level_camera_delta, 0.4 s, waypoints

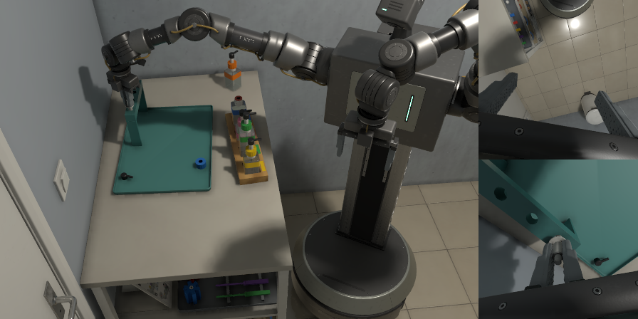R -435 1097 1402, 0 100 0, 83 0 -56, 13. L 277 878 873, 0 100 0, 90 0 -44, 110. Base. Camera 1289, -3 71 71, 100 4 0

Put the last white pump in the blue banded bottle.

R514343492500495499497 L501500500500500500500
